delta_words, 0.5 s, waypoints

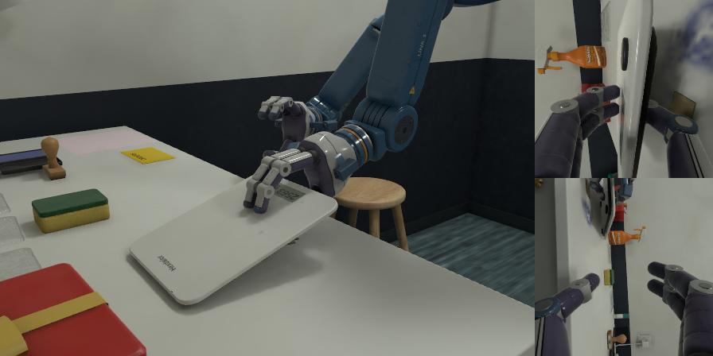R 2 187 848, -49 -2 -87, 1 -100 2, 56, tips 0 -38 146, 12 36 147, -12 36 146. L -9 220 557, -76 36 -54, 29 93 21, 10, tips 0 15 147, 12 -12 145, -12 -12 145. Camera 269, 0 30 95, 100 1 0

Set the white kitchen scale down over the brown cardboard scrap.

R right 0 tipaway 0 open 1t500499500i500500500m500500500 L right 3 up 10 away 2 tipaway 3 tipright 3 open 38t500521498i500483501m500483501
